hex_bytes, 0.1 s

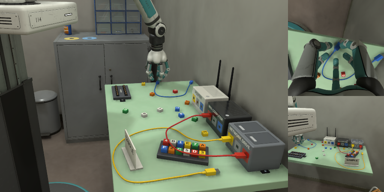R 74 427 1290, 3 99 12, 84 4 -54, 44, tips 0 -30 147, 29 -9 147, 17 24 146, -18 24 147, -28 -9 147. Base. Camera 472, 0 39 92, 100 -1 0

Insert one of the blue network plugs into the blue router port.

802804829800800800B88800800800800800800800800800800800800800800800800800800
